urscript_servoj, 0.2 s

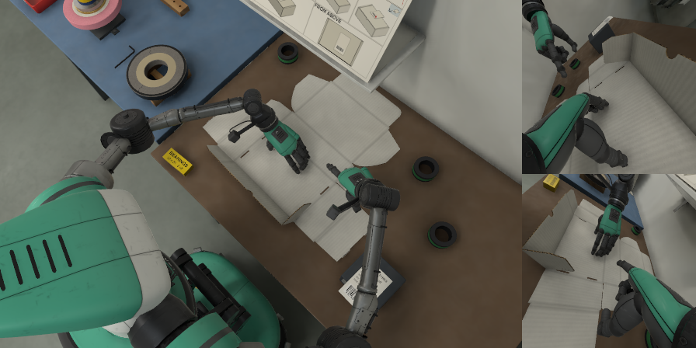R joints 70 40 -53 84 83 -77 -33, 570 -151 98, -4 -9 -100, 39 92 -10, 56, tips 17 21 107, 26 141 100, 6 44 74, -10 40 66, -21 39 60. L joints 68 33 -64 75 94 -67 -58, 556 78 16, 2 -2 -100, -5 100 -2, 96, tips 16 8 123, 21 -106 124, 4 -106 125, -13 -107 122, -28 -104 102. Torso joints 221. Base. Camera 235 -327 1183, 19 33 -92, 71 -70 -11
servoj([1.2186, 0.7029, -0.9330, 1.4620, 1.4570, -1.3433, -0.5828]) # right
rq_move(105) # right
set_thumb([0.017, 0.021, 0.107]) # right
set_index([0.026, 0.141, 0.100]) # right
set_middle([0.006, 0.044, 0.074]) # right
set_ring([-0.010, 0.040, 0.066]) # right
set_little([-0.021, 0.039, 0.060]) # right
servoj([1.1903, 0.5766, -1.1188, 1.3100, 1.6481, -1.1771, -1.0069]) # left
rq_move(0) # left
set_thumb([0.016, 0.008, 0.123]) # left
set_index([0.021, -0.106, 0.124]) # left
set_middle([0.004, -0.106, 0.125]) # left
set_ring([-0.013, -0.107, 0.122]) # left
set_little([-0.028, -0.104, 0.102]) # left
set_torso([0.221])
set_base([0.000, 0.000, 0.0000])

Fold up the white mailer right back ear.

servoj([1.1633, 0.6173, -0.8926, 1.2376, 1.5247, -1.2364, -0.8494]) # right
rq_move(106) # right
set_thumb([0.016, 0.021, 0.107]) # right
set_middle([0.007, 0.044, 0.074]) # right
set_little([-0.021, 0.039, 0.059]) # right
servoj([1.1962, 0.5599, -1.1431, 1.2858, 1.6198, -1.1846, -0.9908]) # left
set_thumb([0.016, 0.007, 0.124]) # left
set_middle([0.002, -0.102, 0.127]) # left
